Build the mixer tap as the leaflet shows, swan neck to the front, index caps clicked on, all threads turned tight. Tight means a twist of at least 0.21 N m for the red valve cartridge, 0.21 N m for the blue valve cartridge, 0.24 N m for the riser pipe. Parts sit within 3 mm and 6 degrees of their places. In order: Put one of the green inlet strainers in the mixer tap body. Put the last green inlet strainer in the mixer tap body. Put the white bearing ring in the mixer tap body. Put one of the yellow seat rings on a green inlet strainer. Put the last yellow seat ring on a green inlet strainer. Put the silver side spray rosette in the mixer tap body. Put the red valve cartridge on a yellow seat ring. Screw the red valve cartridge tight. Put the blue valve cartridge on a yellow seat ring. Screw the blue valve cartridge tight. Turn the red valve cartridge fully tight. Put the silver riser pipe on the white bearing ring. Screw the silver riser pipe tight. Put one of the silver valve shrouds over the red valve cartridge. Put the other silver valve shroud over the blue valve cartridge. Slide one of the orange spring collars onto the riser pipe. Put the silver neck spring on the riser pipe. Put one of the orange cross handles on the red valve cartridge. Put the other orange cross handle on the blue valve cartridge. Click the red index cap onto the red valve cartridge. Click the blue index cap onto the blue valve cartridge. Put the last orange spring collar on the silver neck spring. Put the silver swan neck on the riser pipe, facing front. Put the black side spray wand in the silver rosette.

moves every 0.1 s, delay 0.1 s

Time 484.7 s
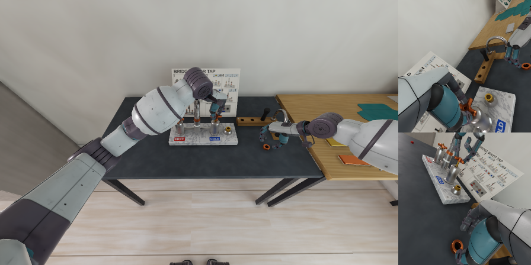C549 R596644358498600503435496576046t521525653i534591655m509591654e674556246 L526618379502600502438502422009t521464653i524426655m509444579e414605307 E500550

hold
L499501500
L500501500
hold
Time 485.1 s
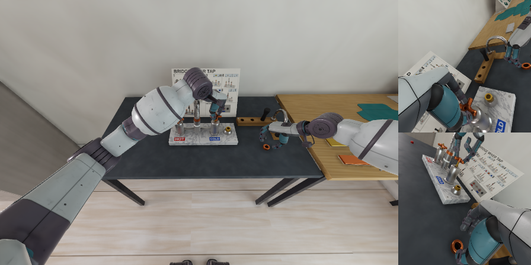C549 R596644358498600503435496576046t521525653i534591655m509591654e674556246 L525618379502600502438502422009t522463653i524425655m509444579e414605307 E500550

hold
L500502500
L500505500
L500509500
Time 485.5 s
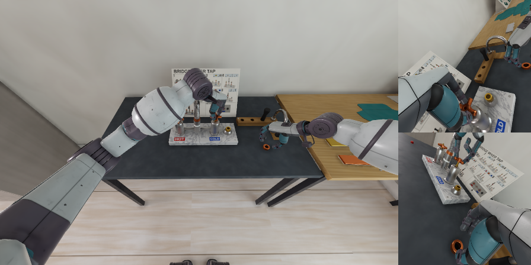C549 R596644358498600503435496576046t521525653i534591655m509591654e674556246 L526619379502600502438503422009t522463653i524425655m509444579e414605307 E500550

L500510500
L500509500
L500506500t501491498i501509498
L500503500t500497499i500503499
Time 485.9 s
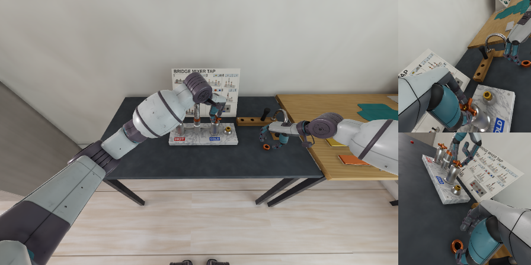C549 R596644358498600503435496576046t521525653i534591655m509591654e674556246 L526623379502600502438503422009t522464653i524425655m509444579e414607305 E500550

Lt500501500i500499500
L500502501
Lt500501500i500499500
L500501500i500499500
Lt500502500i499497500
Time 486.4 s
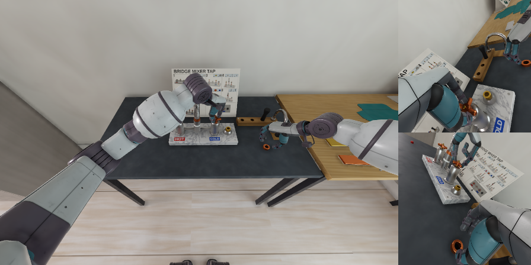C549 R596644358498600503435496576046t521525653i534591655m509591654e674556246 L526623379502600502438503422012t521466653i524423655m509444579e414607305 E500550

Lt500506500i499491500m500502503
Lt500507500i499491499m500500505
Lt500504500i499495500m500501510
Lt500499500i500499500m500501509
Lt500497500m500501508
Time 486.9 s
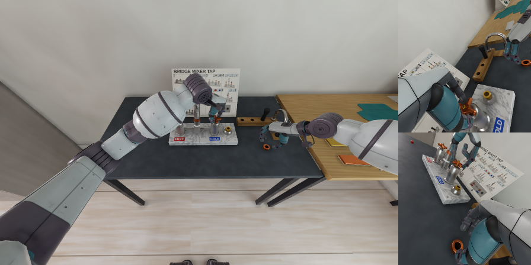C549 R596644358498600503435496576046t521525653i534591655m509591654e674556246 L526623379502600502438503422022t521472653i523415655m509445584e413607305 E500550

L500499500t500497500
L500496500m499500503
L500492500
L500485500
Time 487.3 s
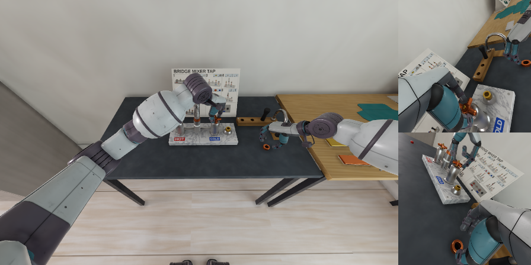C549 R596644358498600503435496576046t521525653i534591655m509591654e674556246 L526623379502600502438503422018t521469653i523415655m509446592e413607305 E500550

L500479500
L500475500
L500476500
L500482500e500489507
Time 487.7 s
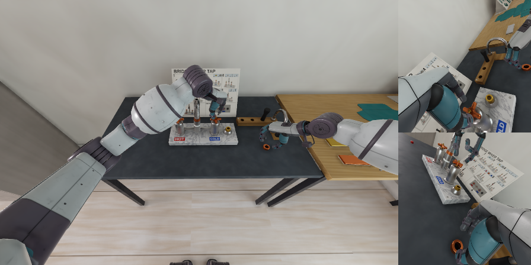C549 R596644358498600503435496576046t521525653i534591655m509591654e674556246 L526615379502600502438503422018t521469653i523415655m508446593e414604308 E500550

L500489500
L500495500
hold
L500500500
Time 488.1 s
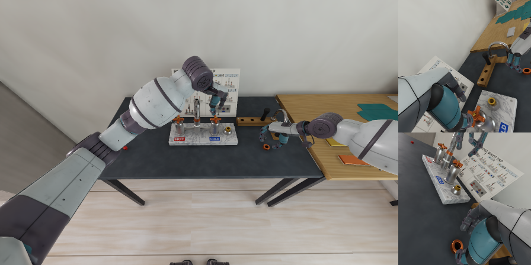C549 R596644358498600503435496576046t521525653i534591655m509591654e674556246 L526609379502600502438503422018t521469653i523415655m508446593e414601310 E500550

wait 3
Lt500501500i500498500m500499501
Lt500510502i500488502m500498514
Lt500526502i503474502m499488538
Lt500534500i508463499m498453556
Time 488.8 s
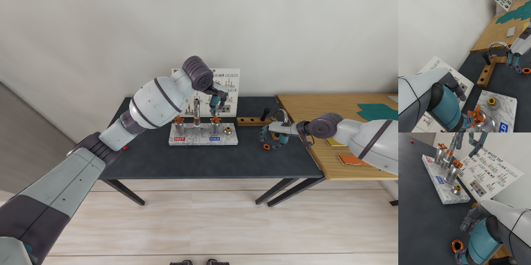C549 R596644358498600503435496576046t521525653i534591655m509591654e674556246 L526609379502600502438503422027t521474655i523408656m508446601e414601310 E500550

Lt500534497i506470497m500430546
Lt500523496i508483497m502438523
Li505492498m502465504
Lm502487500
